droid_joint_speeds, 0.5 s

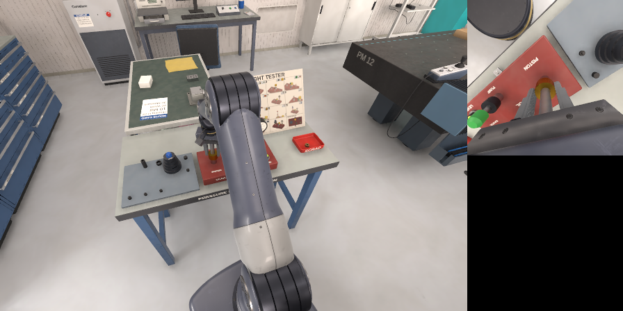R joints 10 53 68 1 59 23, 601 -95 906, 1 1 -100, 55 84 1, 39. Torso joints 526. Camera 12 116 1552, 60 -32 -73, -47 -88 0

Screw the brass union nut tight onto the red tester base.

[0.00, -0.01, 0.01, 0.00, -0.01, 1.06, 0.74, 0.000]
